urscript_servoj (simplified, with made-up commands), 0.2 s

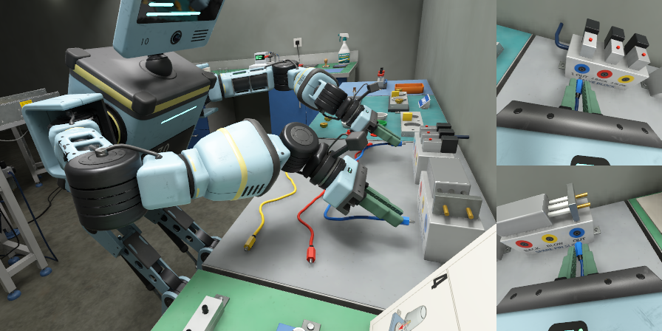R joints 123 37 -94 91 -142 59 71, 738 -198 58, 83 0 -56, 0 -100 1, 13. L joints 127 33 -100 89 -140 57 76, 744 173 61, 83 0 -56, 0 -100 1, 13. Torso joints 323. Base. Camera 708 -688 374, -40 82 -41, 91 39 -11
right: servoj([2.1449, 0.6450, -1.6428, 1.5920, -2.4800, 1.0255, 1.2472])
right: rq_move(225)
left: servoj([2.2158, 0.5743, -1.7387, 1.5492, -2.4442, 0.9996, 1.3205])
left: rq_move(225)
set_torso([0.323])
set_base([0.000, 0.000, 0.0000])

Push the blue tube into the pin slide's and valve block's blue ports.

right: servoj([2.1454, 0.6415, -1.6421, 1.5846, -2.4771, 1.0241, 1.2439])
right: rq_move(254)
left: servoj([2.2148, 0.5691, -1.7378, 1.5383, -2.4413, 0.9964, 1.3161])
left: rq_move(255)
set_base([0.000, 0.000, -0.0001])
